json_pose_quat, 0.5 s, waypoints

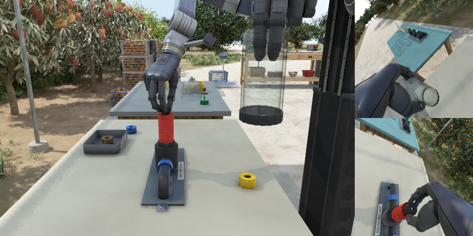R 515 5 196, 0 -1 -100, 77 63 0, 23, tips 14 25 124, 24 63 126, 6 63 125, -10 43 56, -22 42 51. L 481 380 356, 0 0 -100, -55 -84 0, 50, tips 17 -13 124, 24 -78 126, 7 -77 125, -10 -43 56, -22 -41 51. Base. Camera 717 706 369, -31 -91 -27, -95 32 -1
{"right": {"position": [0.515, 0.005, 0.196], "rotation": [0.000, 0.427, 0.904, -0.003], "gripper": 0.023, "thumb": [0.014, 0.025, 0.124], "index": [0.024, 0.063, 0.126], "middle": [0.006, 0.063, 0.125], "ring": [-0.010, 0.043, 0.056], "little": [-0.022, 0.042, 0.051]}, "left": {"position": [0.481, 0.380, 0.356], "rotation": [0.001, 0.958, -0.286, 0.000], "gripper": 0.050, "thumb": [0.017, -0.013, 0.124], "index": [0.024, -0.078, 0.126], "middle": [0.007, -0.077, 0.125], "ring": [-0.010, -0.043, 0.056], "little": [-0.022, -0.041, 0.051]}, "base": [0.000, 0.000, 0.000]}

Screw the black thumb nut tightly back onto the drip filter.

{"right": {"position": [0.515, 0.005, 0.195], "rotation": [0.001, 0.741, 0.672, -0.001], "gripper": 0.008, "thumb": [0.017, 0.045, 0.118], "index": [0.022, 0.050, 0.122], "middle": [0.005, 0.054, 0.121], "ring": [-0.010, 0.042, 0.056], "little": [-0.022, 0.042, 0.050]}, "left": {"position": [0.481, 0.379, 0.357], "gripper": 0.035, "thumb": [0.022, -0.064, 0.105], "index": [0.021, -0.050, 0.118], "middle": [0.006, -0.051, 0.115], "little": [-0.021, -0.041, 0.051]}}
